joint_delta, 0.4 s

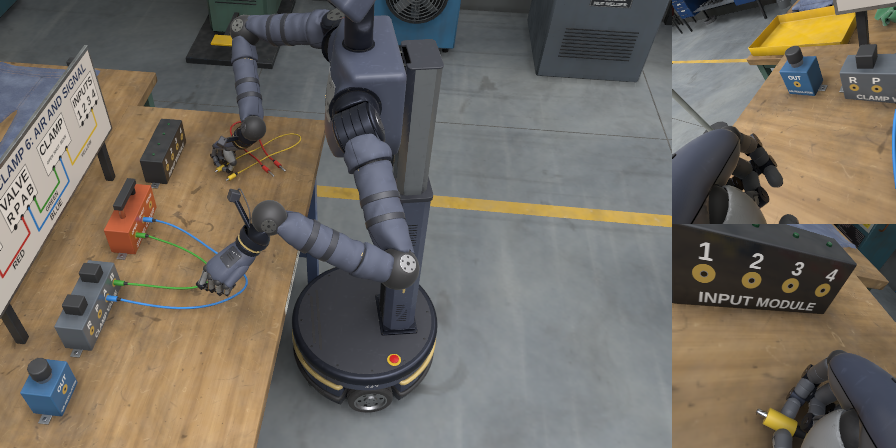R joints 76 32 -124 116 -153 87 -22, 451 -158 -2, 18 16 -97, 67 -74 0, 1, tips 18 34 106, 18 58 108, 6 43 69, -10 41 61, -21 40 55. L joints -24 54 44 127 52 -84 46, 401 480 217, 14 -19 -97, -82 -57 -1, 14, tips 17 -26 106, 17 -68 108, 6 -44 74, -10 -40 66, -22 -39 59. Torso joints 786. Base. Camera 218 1435 1366, -5 -70 -72, -100 8 0

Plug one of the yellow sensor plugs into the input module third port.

R519499567525605600554499t501508496i502491495m500500495r500500497l500501497 L500500499499500500500501t499500500i500499500m500500500r500500500l500500500 B500500500
